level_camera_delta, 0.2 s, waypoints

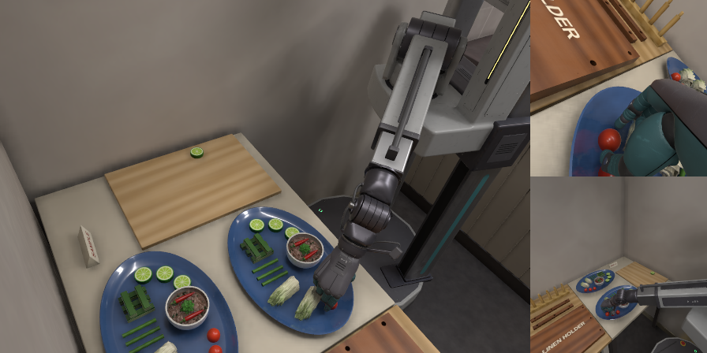R 239 854 480, 2 100 3, -59 3 -81, 13, tips 15 25 122, 15 72 123, 7 33 77, -8 29 70, -17 30 61. Base. Camera 879, 7 70 72, 100 -9 0

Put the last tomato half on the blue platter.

R499463501500500500505t500497500i500501500m500502508r499501506l500501506 B500500500
